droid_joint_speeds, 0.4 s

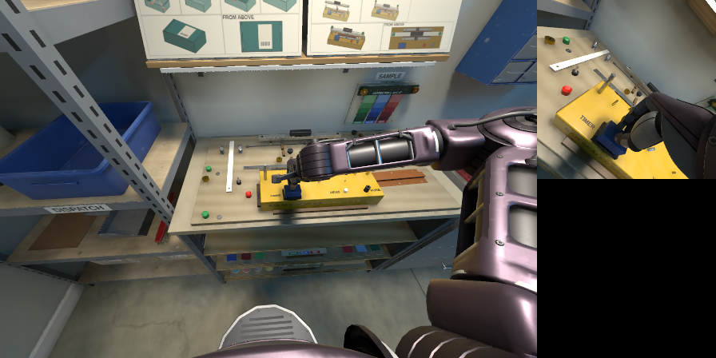R joints 105 44 -114 128 51 -70 92, 466 -101 133, 0 0 -100, 100 4 0, 6, tips 13 28 105, 18 46 106, 3 48 105, -11 48 102, -23 51 92. Torso joints 686. Base. Camera 129 -8 544, 66 -4 -75, -7 -100 0

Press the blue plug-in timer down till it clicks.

[0.00, 0.00, 0.00, 0.00, 0.00, 0.00, 0.00, 1.00, 0.000, 0.011, 0.000, 0.000, 0.000, 0.000, 0.000, -0.009, -0.001, 0.000, -0.007, 0.000, 0.000, -0.011, 0.000, 0.000, 0.000, 0.000, 0.000]
